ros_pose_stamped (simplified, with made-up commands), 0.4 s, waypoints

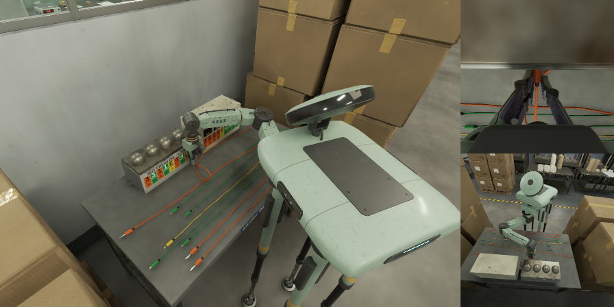R 609 323 65, 4 3 -100, 49 -87 0, 14. Base. Camera -331 499 952, 69 -28 -67, -36 -93 3
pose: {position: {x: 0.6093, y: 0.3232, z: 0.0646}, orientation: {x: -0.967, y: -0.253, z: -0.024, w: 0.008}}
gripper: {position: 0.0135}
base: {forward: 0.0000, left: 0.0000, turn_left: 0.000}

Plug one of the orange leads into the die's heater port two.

pose: {position: {x: 0.6263, y: 0.3332, z: 0.0645}, orientation: {x: -0.967, y: -0.253, z: -0.027, w: 0.009}}
gripper: {position: 0.0000}
base: {forward: -0.0001, left: -0.0001, turn_left: 0.000}
